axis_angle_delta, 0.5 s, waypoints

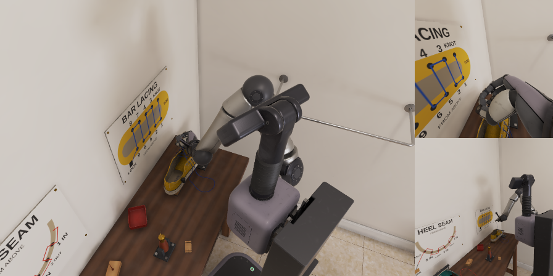R 479 -49 251, 79 31 -53, 35 -94 -4, 0, tips 13 34 91, 16 43 93, 6 38 53, -8 36 48. Base. Camera -161 426 1098, 48 -49 -73, -71 -71 0

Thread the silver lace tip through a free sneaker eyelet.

position: -1.7 1.6 12.2; rotation: 0.22 -0.96 -0.19 24.2; thumb: 0.5 2.0 -1.4; index: 0.4 -1.8 -1.6; middle: -0.1 0.0 0.0; ring: 0.0 0.1 -0.1
base: 0.0 0.0 0.0
